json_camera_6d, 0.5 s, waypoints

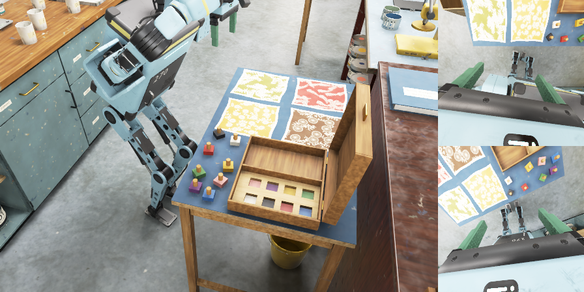R 17 -375 1195, 0 74 67, -50 59 -64, 110. L 46 -604 1403, 0 74 67, -49 59 -64, 110. Base. Camera 996, 0 -74 -67
{"right": {"position": [0.017, -0.375, 1.195], "rotation": [0.869, 0.335, -0.364, -0.495, 0.586, -0.642], "gripper": 0.110}, "left": {"position": [0.046, -0.604, 1.403], "rotation": [0.870, 0.334, -0.364, -0.494, 0.586, -0.643], "gripper": 0.110}, "base": [0.000, 0.000, 0.000]}

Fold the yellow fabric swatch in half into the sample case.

{"right": {"position": [0.017, -0.375, 1.195], "rotation": [0.869, 0.335, -0.365, -0.495, 0.586, -0.642], "gripper": 0.110}, "left": {"position": [0.045, -0.605, 1.403], "rotation": [0.870, 0.333, -0.364, -0.494, 0.585, -0.643], "gripper": 0.110}, "base": [0.009, 0.037, -0.018]}
